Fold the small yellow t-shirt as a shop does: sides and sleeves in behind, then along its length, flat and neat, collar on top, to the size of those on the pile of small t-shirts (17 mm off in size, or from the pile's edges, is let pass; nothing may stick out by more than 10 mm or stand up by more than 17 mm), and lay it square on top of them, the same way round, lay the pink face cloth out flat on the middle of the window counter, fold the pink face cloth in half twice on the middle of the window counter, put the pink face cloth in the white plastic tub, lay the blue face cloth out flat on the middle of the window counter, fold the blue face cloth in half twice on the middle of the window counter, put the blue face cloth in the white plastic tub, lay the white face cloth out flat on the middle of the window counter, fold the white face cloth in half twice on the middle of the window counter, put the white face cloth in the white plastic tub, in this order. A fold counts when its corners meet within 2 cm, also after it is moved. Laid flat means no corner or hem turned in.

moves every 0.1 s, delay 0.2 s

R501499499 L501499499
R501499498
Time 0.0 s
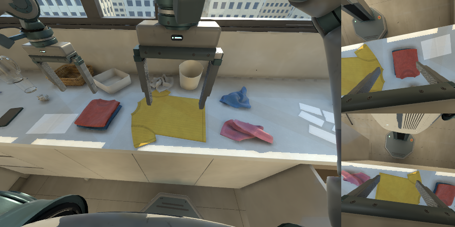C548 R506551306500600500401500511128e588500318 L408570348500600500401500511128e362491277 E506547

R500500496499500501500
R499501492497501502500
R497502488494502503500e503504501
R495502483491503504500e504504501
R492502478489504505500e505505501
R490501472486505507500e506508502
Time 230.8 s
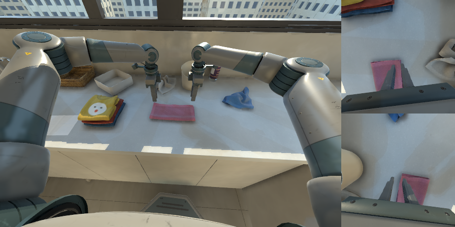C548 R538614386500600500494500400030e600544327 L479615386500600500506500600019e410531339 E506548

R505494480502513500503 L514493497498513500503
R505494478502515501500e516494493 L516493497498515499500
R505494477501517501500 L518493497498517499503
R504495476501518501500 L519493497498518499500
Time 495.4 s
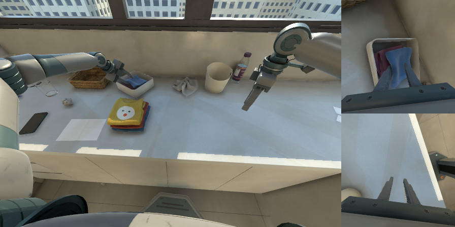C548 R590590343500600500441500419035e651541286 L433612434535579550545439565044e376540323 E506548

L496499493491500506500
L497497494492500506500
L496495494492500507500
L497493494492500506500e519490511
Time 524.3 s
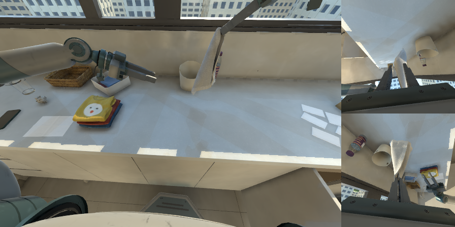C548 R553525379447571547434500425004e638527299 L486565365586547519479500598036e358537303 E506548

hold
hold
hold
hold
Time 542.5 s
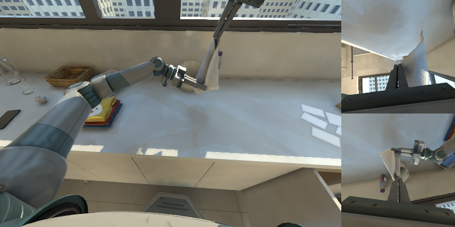C548 R549529381492587549406478525003e619508307 L550585373593534484517500598003e415572340 E506548

hold
hold
hold
hold
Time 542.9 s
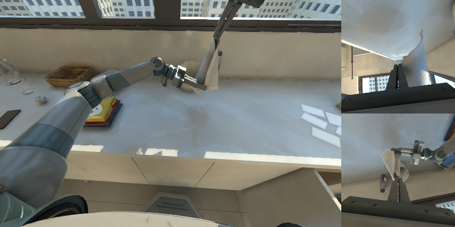C548 R549529381492587549406478525003e619508307 L550585373593534484517500598003e415572340 E506548

hold
hold
hold
hold
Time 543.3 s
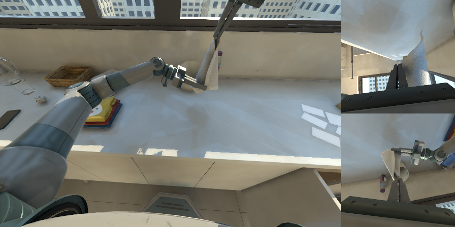C548 R549529381492587549406478525003e619508307 L550585373593534484517500598003e415572340 E506548

hold
hold
hold
hold
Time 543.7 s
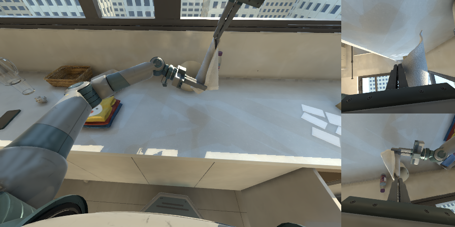C548 R549529381492587549406478525003e619508307 L550585373593534484517500598003e415572340 E506548

R500499499500502501500 L497499498500498501500
R500499499499504503500 L495498497500496502500
R500499499499506504500 L492497496500494503500
R500499498498506505500 L491496496500492503500
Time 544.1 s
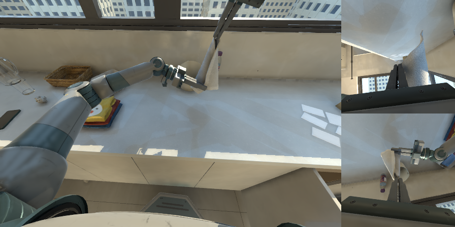C548 R549529381492587549406477526003e619508307 L550585373592535485516500599003e414572340 E506548

R501499498498507505500 L491496495500492504500
R502499498498507506500 L490496494500491504500e483473498
R502500498498508506500 L491495493500491505500
R502501498498509507500 L490495492500490505500
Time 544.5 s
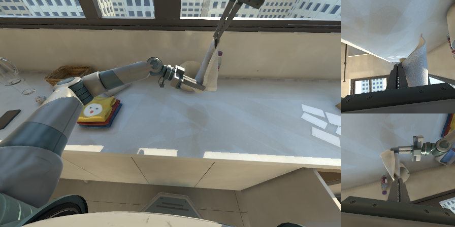C548 R549530381491587548410472533003e619508307 L547584372592538493508501600003e409566340 E506548

R501501498498509507500 L491494490500489505500
R502501498497510507500 L490493489500488506500
R502501497497510507500 L491492487500488506500
R503502497497510508500 L492492486500488506500
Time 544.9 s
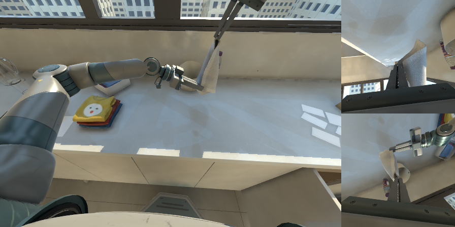C548 R550530381489588547416466543003e620509307 L544583370590543504495501600003e403554339 E506548

R503503497497510508500e505503498 L493492484499488506500e502448494
R503503497497510508500 L495492483499488506500e502471496
R502503497496511508500 L496491482496487507500e504487499
R502503497495513509500 L497489482494485508500
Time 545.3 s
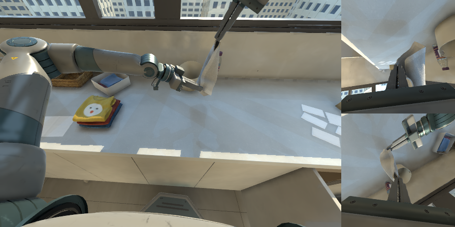C548 R551531380486588545425461553003e622510307 L541580365585549516481500598003e401533337 E506548

R502505498494514510500 L498487479490483508500
R503506497492515511500 L499485475488482509500
R504508496492515511500 L501484470487482510500
R505509496491515511500 L501483468486482510500
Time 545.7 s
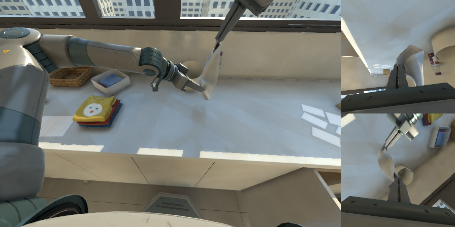C548 R552533380483589542438457566003e623511306 L540577359577559526465505593003e403528336 E506548

R504511495491515511500 L502483466486482510500
R504512495491515512500 L502483465485482510500e535456495
R503512495492515511500 L503483466485482510500
R504512495492515511500 L503484467485482510500
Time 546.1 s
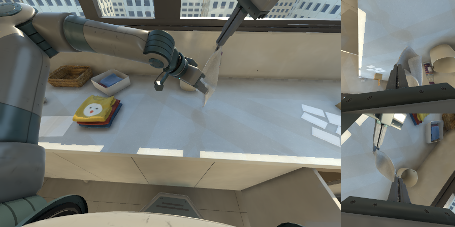C548 R553536379478591536457458580003e625514306 L540571349563571530445514582003e412517337 E506548

R504513495491515510500 L504485470485483509500
R503514495491514510500 L504487473486483509500
R502513496491514508500 L505488476486484508500
R502513496490514506500 L506489477486485506500
